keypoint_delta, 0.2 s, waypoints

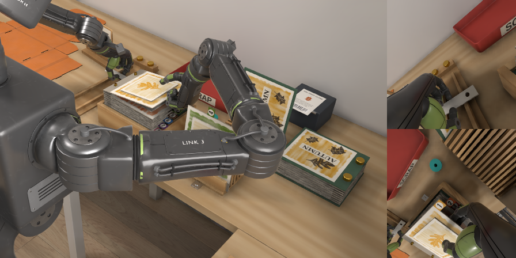R -21 706 1067, -77 35 54, 29 94 -20, 25, tips 15 27 124, 24 67 125, 6 67 126, -10 40 66, -22 39 59. L -175 837 1316, 0 100 0, -59 0 -81, 9, tips 17 -30 107, 18 -62 108, 6 -45 63, -10 -42 56, -22 -42 51. Base. Camera 1632, 4 62 79, 100 -7 0

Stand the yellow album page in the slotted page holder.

R502509499500495499492479505t500504500i500496500m500494499r500500500l500500500 L500500500505500507495500493t500495497i501507497m500500500r500500500l501501501 B500500500
